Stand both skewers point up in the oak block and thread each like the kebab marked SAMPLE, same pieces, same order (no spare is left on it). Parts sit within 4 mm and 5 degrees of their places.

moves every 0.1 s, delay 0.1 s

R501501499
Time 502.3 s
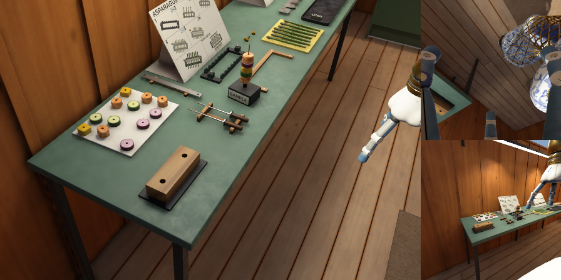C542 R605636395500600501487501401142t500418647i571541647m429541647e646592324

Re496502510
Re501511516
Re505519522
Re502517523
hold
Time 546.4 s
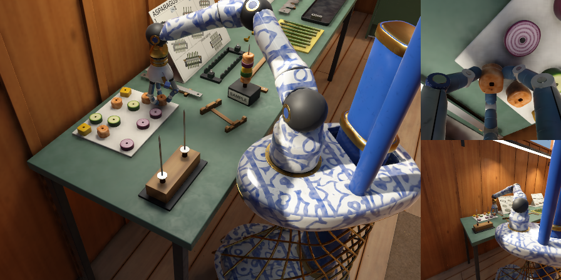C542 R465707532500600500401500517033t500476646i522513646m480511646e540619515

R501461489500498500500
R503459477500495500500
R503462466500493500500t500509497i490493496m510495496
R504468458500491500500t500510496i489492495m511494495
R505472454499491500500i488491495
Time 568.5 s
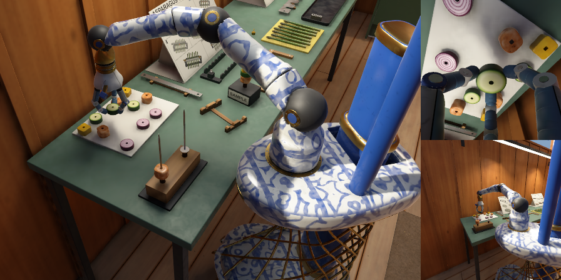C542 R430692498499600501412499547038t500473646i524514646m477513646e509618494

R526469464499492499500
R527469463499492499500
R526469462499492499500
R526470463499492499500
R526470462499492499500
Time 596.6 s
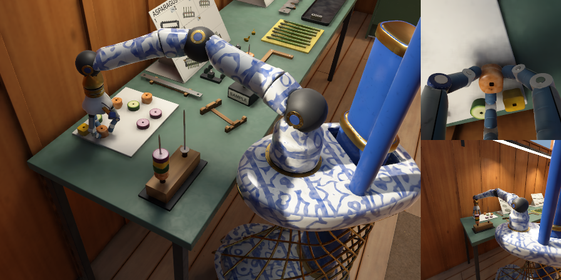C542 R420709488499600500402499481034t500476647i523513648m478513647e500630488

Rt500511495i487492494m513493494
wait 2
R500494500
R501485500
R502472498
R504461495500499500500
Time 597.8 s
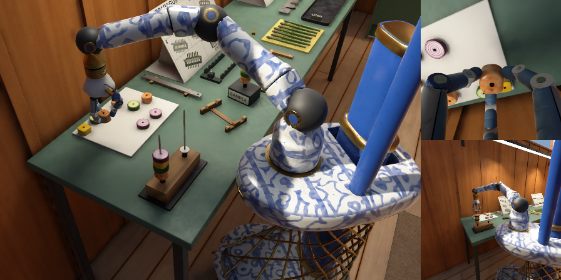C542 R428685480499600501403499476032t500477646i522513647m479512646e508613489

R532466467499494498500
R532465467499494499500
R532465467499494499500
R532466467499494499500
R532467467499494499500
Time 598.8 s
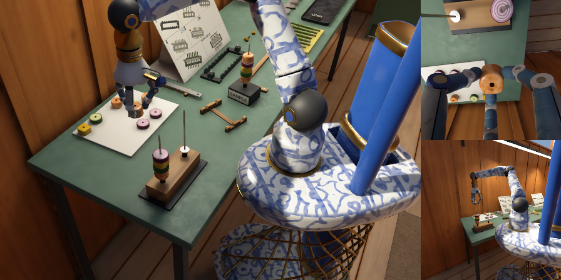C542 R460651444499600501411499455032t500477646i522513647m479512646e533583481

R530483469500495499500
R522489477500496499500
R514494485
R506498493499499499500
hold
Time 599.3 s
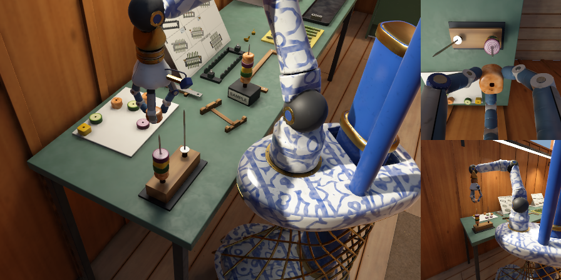C542 R473643430499600501415500448032t500477646i522513647m479512646e541577475

hold
hold
R501505500
R502511499
R503519499
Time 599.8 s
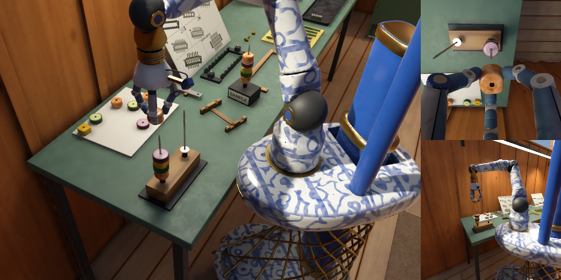C542 R474644429500600500415500448032t500477646i522513647m479512646e540577475

R504523499
R503522500
R501520500
R500520500
R500523500
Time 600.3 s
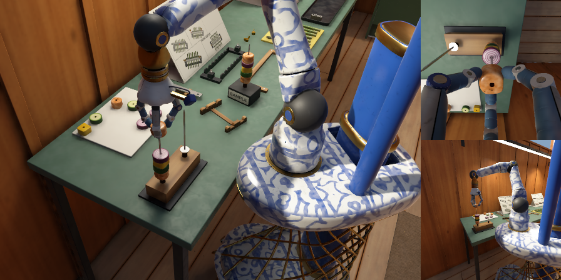C542 R475654429500600501415500448032t500477646i522513647m479512646e539578476

R501529500
R501533500
R500527500
R500518500
R501508500
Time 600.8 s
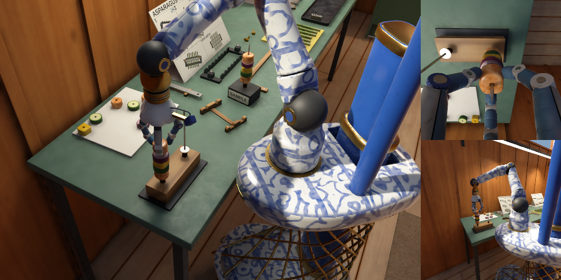C542 R475669429500600501415500448032t500477646i522513647m479512646e534580477

R501502500
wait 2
Rt500505498i493496497m506496497
R500499500t500501500i499500500m501500500
R500498500t500499500i501500500m499501500
R500497500t500498500i501501500m499501500
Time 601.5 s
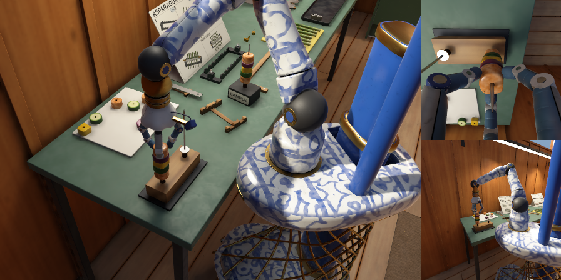C542 R475671429500600501415500448034t500477646i522513647m478513646e534580477

R500492500t500498500i502501500m498501500
R500485500t500497500i502501500m498501500
R499473500t500492500i506503500m493504500
R499462502m494503500
R497459510e513496504
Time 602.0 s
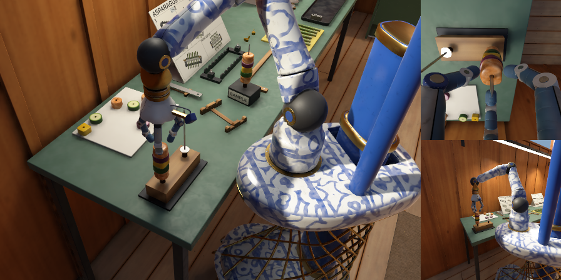C542 R475665429499600501415500448042t500472647i526515647m475515647e536579477

R495464520t500498500
R490478535t500499500
R488492548500499499500
R486500555
R486501556
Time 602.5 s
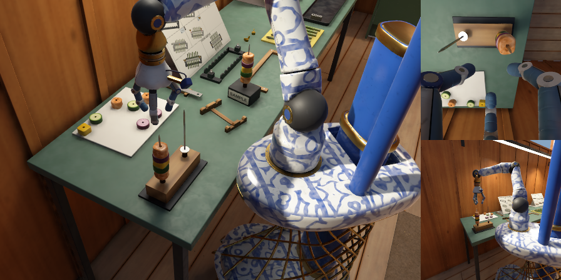C542 R472650443500600500415500447052t500466647i530518647m471517647e543579482

R486503555501499500500e502514522
R486506554e500516522
R486511554
R486515553501499500500
R487519551
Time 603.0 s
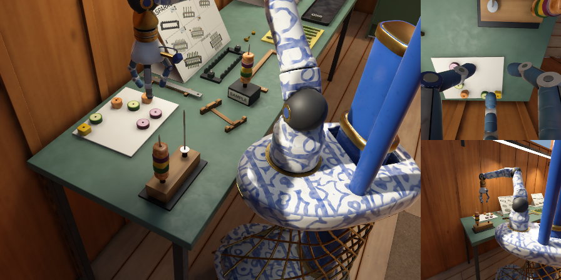C542 R465652472500600499416500446052t500466647i530518647m471517647e544587493

R487524550
R487528548501499501500
R488531546
R489534544
R489536542501499500500
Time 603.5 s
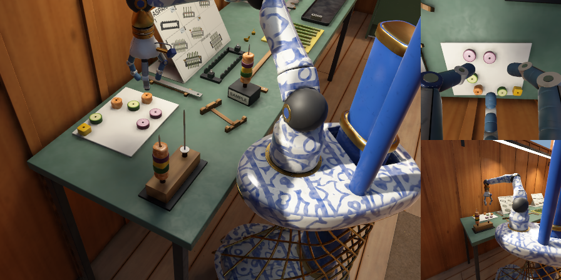C542 R460665498500600499417499445052t500466647i530518647m471517647e540598503

R488537541
R488538540
R489538541501499501500
R489538540
R490535537
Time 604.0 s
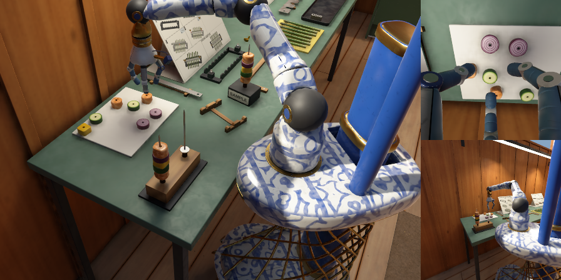C542 R455685520500600498417499444052t500466647i530518647m471517647e534613510

R491531533
R493523524502499501500
R495514515
R497506507
hold
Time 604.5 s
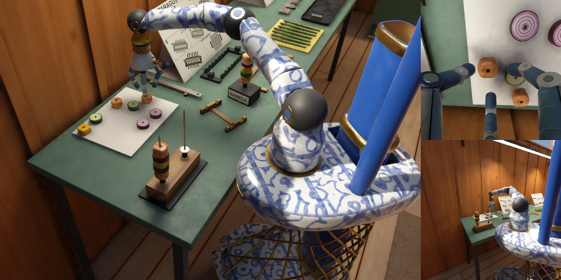C542 R451699535500600499418500443052t500466647i530518647m471517647e528626512

hold
hold
R500504500
R500510500500499500500
R500517500
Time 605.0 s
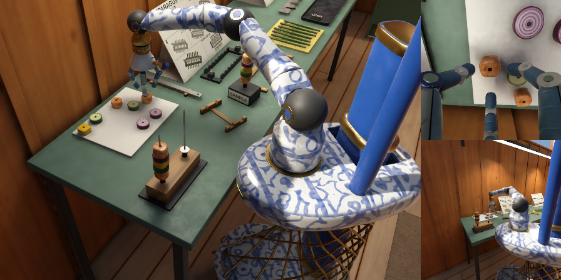C542 R451700536500600500418500443052t500466647i530518647m471517647e528626512

R500522500500499500500t500503500i497498500m503499500
R500519500t500509500i492495500m507496500
R500513500t500512500i489493500m510494500
R499506500t500506500i495497499m505497500
Rt500504498i494496497m506496498
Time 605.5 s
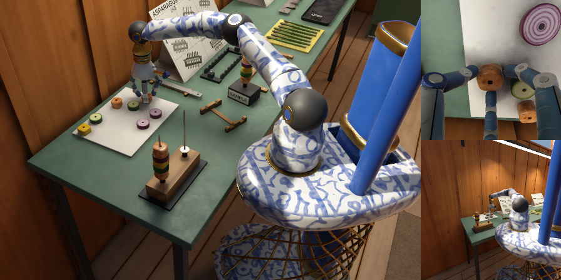C542 R451709536500600500419500442038t500474647i524514647m476514647e527631513

R500501500t500506497i491495495m508495496
Rt500509496i488493495m511494495
Rt500507497i491495496m508496496
Rt500506498i492495497m507497497
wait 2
R500494500
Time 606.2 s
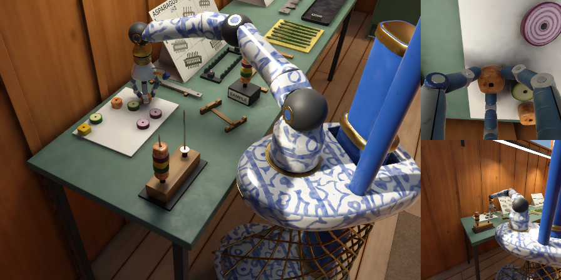C542 R451709536500600500419500442033t500476646i522512646m479512646e527631513

R500486500
R501473498
R502463495
R508459485
R513459475500501499500t500507498i491495497m508495497
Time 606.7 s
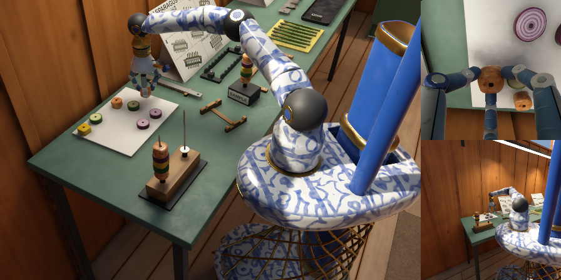C542 R451699535500600500419500442033t500476646i522512646m479512646e529626512

R517462466t500508497i490494496m509495496
R519467461499501500500t500509497i489493496m510494496
R521470460499502500500
R522470459
R521469459499501499500i489493495
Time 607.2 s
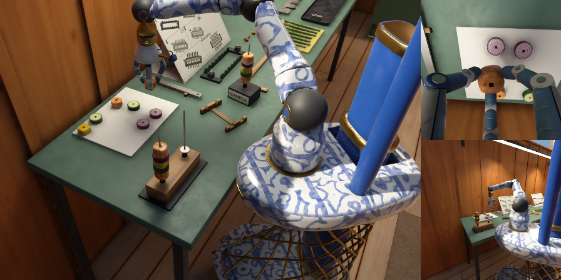C542 R459680517499600501418500443033t500476646i522512646m479512646e540608510

R521469459498501499500
R521469459498501499500
R521470459499501499500
R520470458499502499500
R520470458
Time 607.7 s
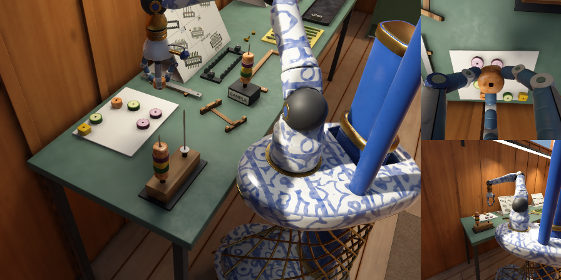C542 R470664496499600501417500445033t500476646i521512646m479512646e550593502

R521471458e516481484
R521472458499501499500e516483484
R521474457e515484483
R522476456499502499500e514485483
R521480458
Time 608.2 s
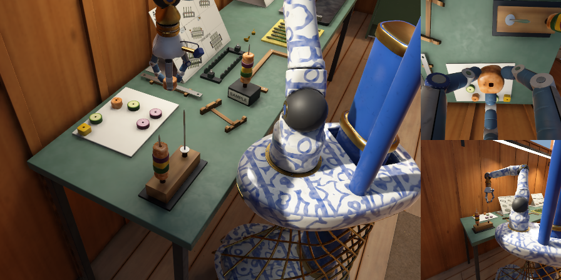C542 R480649473499600501416500446033t500476646i521512646m479512646e559582492

R518485463
R513491473
R508495483
R504498492
Rt500505498i494494497m506497498
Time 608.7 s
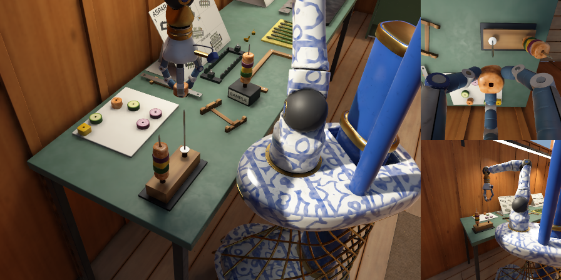C542 R488643456500600501415500447033t500476646i521512646m479512646e563577485

R500500500499501500500
hold
Ri493495497
R500500500
R501505499
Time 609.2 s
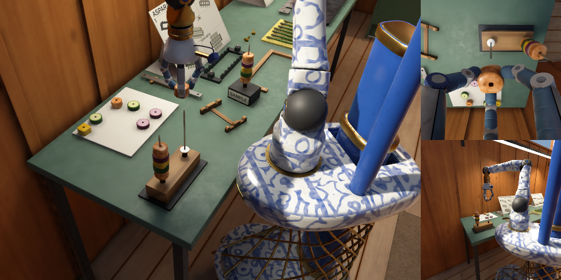C542 R488643456500600500414500448033t500476646i522512646m479512646e564577485

R503511498
R503518498
R503523499e499503505
R502522499t500507498i492495497m507496498
R501519500t500508497i491494496m508495497
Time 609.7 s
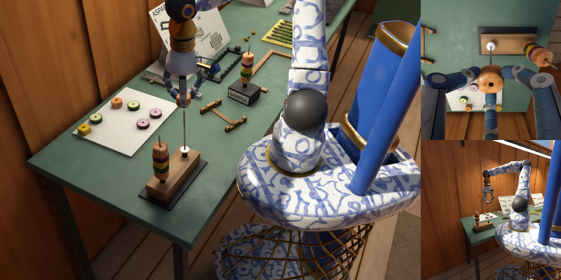C542 R489651455500600500414500448033t500476646i522512646m479512646e563577486

R501520500t500509496i489494495m509494496
R501525500i489493495m510494495
R500533500
R500540500m510494496e487504504
R500542499
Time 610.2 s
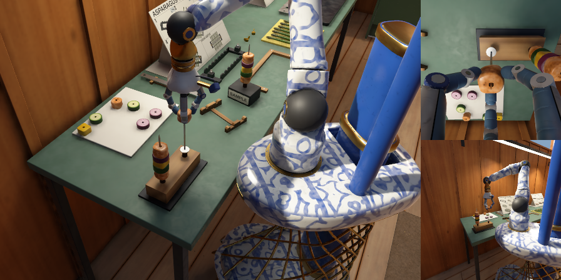C542 R490666455501600500414501448033t500476646i522512646m479512646e560578486

R501539500
R501528500
R501517499
R500508500
R500502500t500507498i491494497m508495497
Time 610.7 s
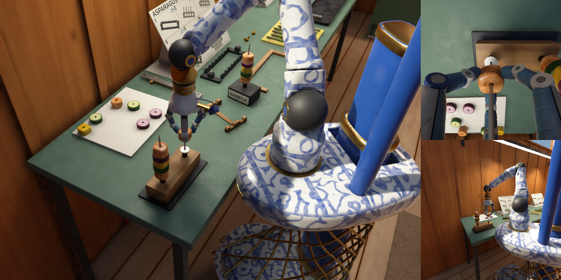C542 R490681455500600500414500448033t500476646i522512646m479512646e553580488

Rt500506498i493495497m506496497
hold
Rt500505498i495496498m504497498
Rt500502499i498499499m502499499
R500499500t500499500i501500500m500500501
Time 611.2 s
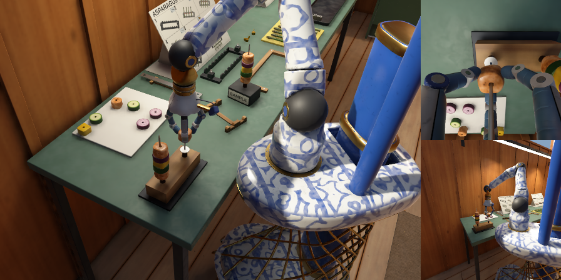C542 R489681455500600500414500448034t500476646i522512646m479512646e553580488

R500498500t500499500i501501500m499501500
R500497500t500498500i501501500m498501500
R500493500t500498500i502501500
R500487500t500494500i505503500m495503500
R500474500t500494500i505503500m494503500
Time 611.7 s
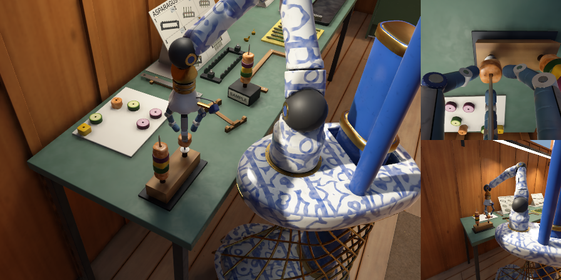C542 R489679455500600500414500448039t500473646i524514647m477513646e554580487

R499462501t500495500m495503500e516497500
R498454502e517498501
R496451505i501501500e514499500
R488455515500502499500e506499500
R479465527500504499500e496501501
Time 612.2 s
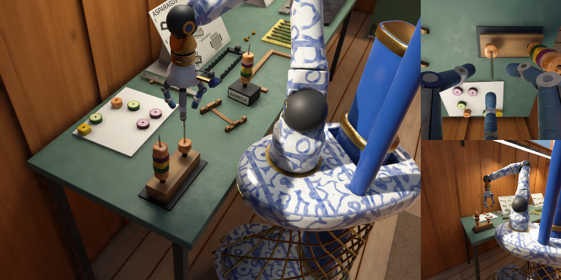C542 R488657456499600500414499448051t500467646i529517647m471517646e562578487

R472484536500506499500e487504504
R469500541500507500500e480509508
R469513542501507500500e477512512
R470521541501507500500
R470527539501507501500
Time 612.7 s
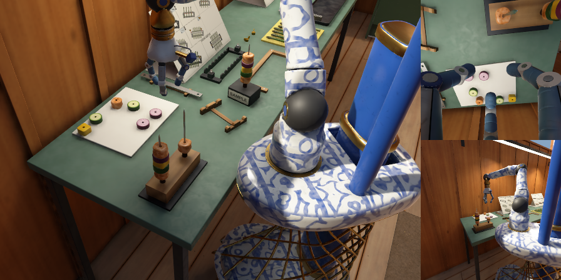C542 R475654476501600499409500458051t500467646i529517647m471517646e555582490

R471530537501507501500
R472532536501507501500
R473534536502506501500
R474535535502506501500
R474535534501507501500
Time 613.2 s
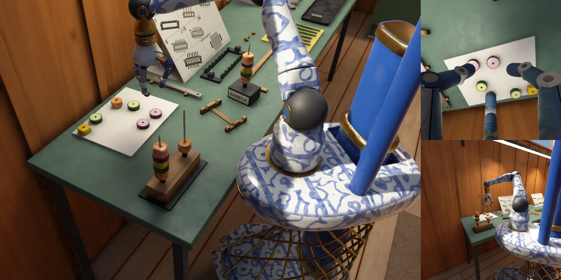C542 R461670496501600499405500470051t500467646i529517647m471517646e541593499

R474535534501507501500
R474536535501507501500
R474536535502507501500
R474535534502506501500
R476533531502506501500
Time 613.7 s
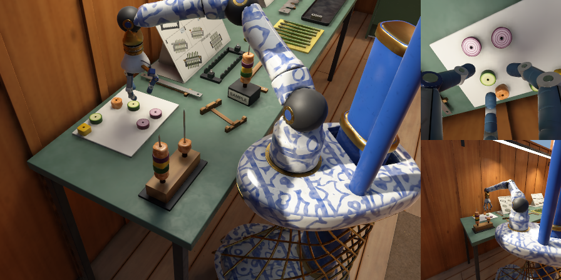C542 R448688514501600499402500482051t500467646i529517647m471517646e528610505

R479529527501505501500
R484521520501504501500
R490513512
R495506506
hold
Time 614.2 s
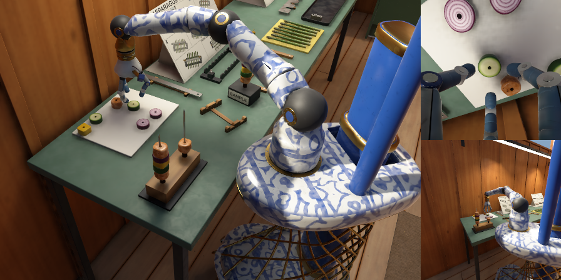C542 R440700525500600499401500489051t500467646i529517647m471517646e517625504

hold
hold
R501505500501501500500
R501512500
R502520500
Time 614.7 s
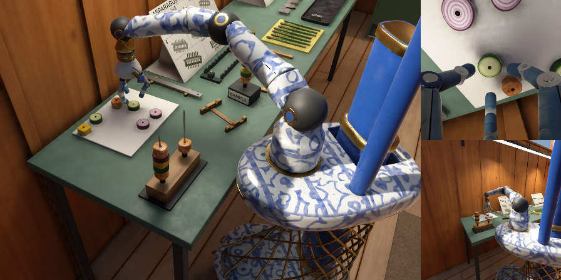C542 R440701526500600500401500490051t500467646i529517647m471517646e517625504

R501525501t500502500i497498500m502499500
R501522500t500508500i495497500m507496500
R500515500t500506501m508495501
R501508500t500504500i495497500m504498500
Ri498499500m501500500
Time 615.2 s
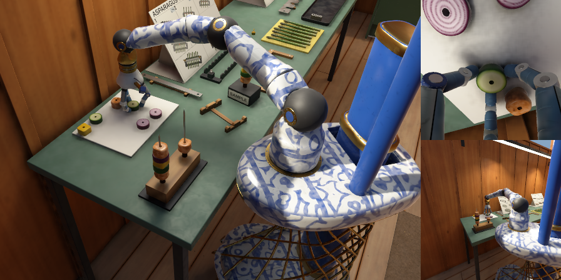C542 R440711526500600500401500490041t500472647i526515647m476514647e517630505

R500501500t500504498i494496498m505498498
Rt500508497i490493496m510494496
Rt500510496i487492494m513493494
Rm512493495
R500499500t500509497
R500494500
R500487500
R501475499i488493496
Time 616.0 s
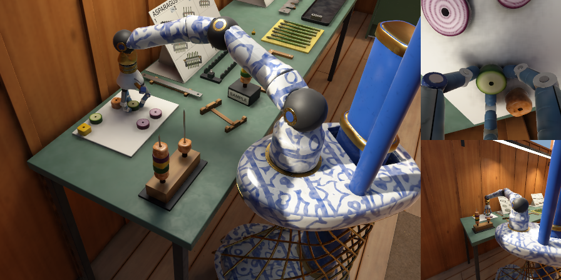C542 R440711526500600500401500490038t500473646i524514646m477513646e517630505

R503464496
R509458488
R516458479
R522462471
R526467467
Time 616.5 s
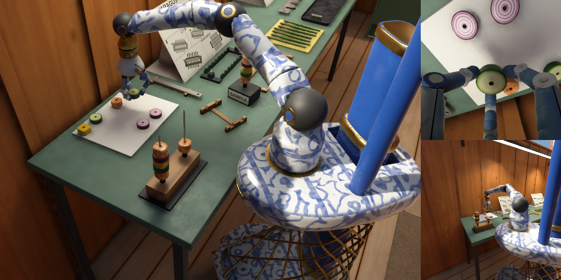C542 R443693521499600501401499490038t500473646i524514646m477513646e522617505

R527469465
R527469464
R527469464
R527469464e524467485
R527469464
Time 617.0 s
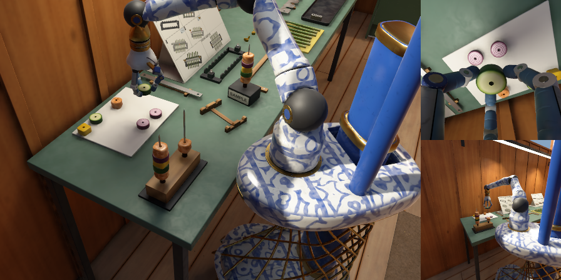C542 R457676502499600502401499489038t500473646i524514646m477513646e537598501

R527469464
R527469465
R527469464
R527470463
R528472463
